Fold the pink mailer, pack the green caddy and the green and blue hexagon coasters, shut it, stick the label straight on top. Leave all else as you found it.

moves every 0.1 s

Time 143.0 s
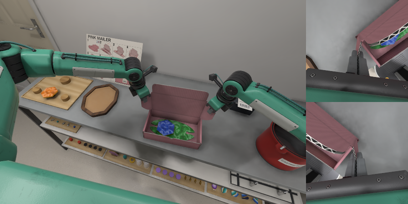C549 R567640353492598520583496556002e636598275 L489639368516598515553504415002e395560334 E512549

R493500493503524501500 L504500491502476497500
R493500493503524501500 L504500491502476497500
R493501495503523502500 L504500492502476497500
R493501495504523502500 L505501492502477497500
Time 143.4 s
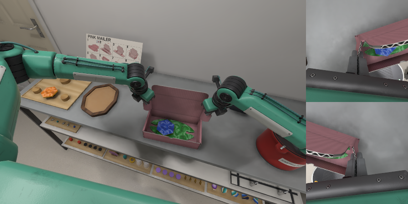C549 R564640351498596526597495523002e634602275 L491640365513596523579504439002e397561334 E512549

R492501496504524502500 L505501493502477496500
R492500496504524503500 L505500493502476496500
R493500497504523503500e490509503 L506500494502476496500e511506504
R493501497504522503500e490509503 L505501493502477495500e510506504
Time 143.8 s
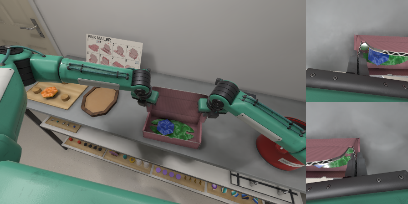C549 R561641349505595531599498488002e630607276 L493640363508595531595501470002e400564336 E512549

R494504493509518502500e494512496 L504503491507482494500
R494507489514513500500e499515488 L501507488513487494500
R496510485519507498500e504515479 L497510484518493494500
R497513483521502496500e507514474 L495512483521498495500
